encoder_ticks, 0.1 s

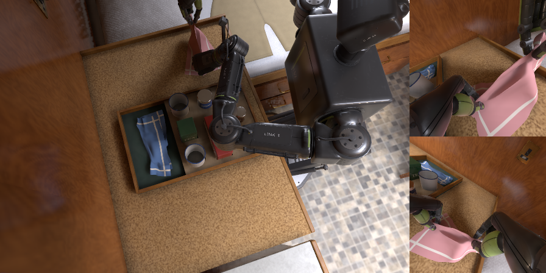R joints 81 91 -75 118 95 -58 15, 408 -347 114, -6 17 -98, 96 28 -1, 0, tips 15 38 124, 17 52 125, 7 45 63, -10 43 56, -22 41 51. L joints 78 -11 -93 95 38 -90 120, 385 -218 20, 1 -33 -94, -99 -12 3, 0, tips 15 -40 126, 17 -53 126, 6 -45 63, -10 -43 56, -22 -42 51. Torso joints 373. Base. Camera 428 395 969, -3 -32 -95, -100 9 0
2973,3082,1200,3392,3127,1384,2214,0,15,38,124,17,52,125,7,45,63,-10,43,56,-22,41,51,2930,1920,993,3127,2484,1028,3415,0,15,-40,126,17,-53,126,6,-45,63,-10,-43,56,-22,-42,51,373,0,0,2048

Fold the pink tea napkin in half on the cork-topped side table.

2973,3082,1200,3392,3127,1384,2214,0,16,45,122,17,47,122,7,45,63,-10,43,56,-22,41,51,2930,1920,993,3127,2484,1028,3415,0,17,-64,117,20,-30,116,6,-45,63,-10,-43,55,-22,-42,51,373,0,0,2048
